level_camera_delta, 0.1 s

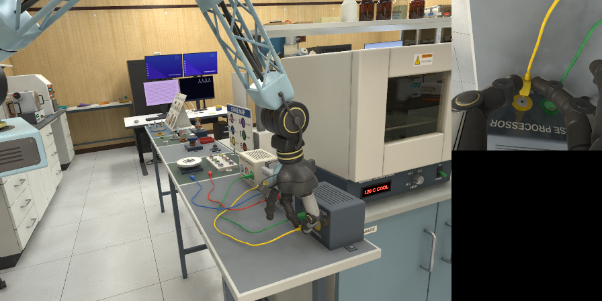R 157 394 682, 14 99 7, -46 0 89, 9, tips 0 -17 175, 30 94 177, 0 15 177, -30 94 177. Camera 1308, -2 27 96, 100 8 0

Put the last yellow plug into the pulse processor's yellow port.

R504499500500501499491t500513495i500500500m500479491r500500500
